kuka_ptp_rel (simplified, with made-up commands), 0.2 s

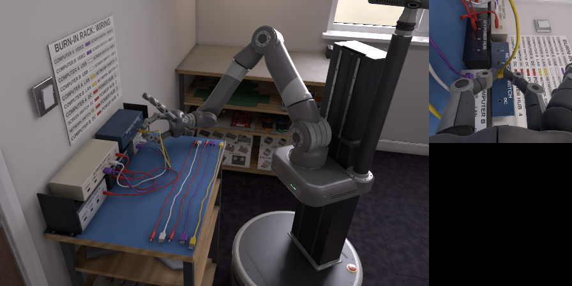R joints 85 42 37 122 -55 -77 37, 595 -292 103, 97 22 7, -6 -6 100, 7, tips 0 -16 175, 30 126 155, 0 14 177, -30 126 155. Torso joints 534. Base. Camera 811 856 756, -34 -78 -52, -92 38 3

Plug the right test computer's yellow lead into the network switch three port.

PTP_REL {A1 -0.70, A2 0.65, A3 -0.02, A4 -1.29, A5 0.10, A6 0.63, A7 0.35}
GRIP(0.0)
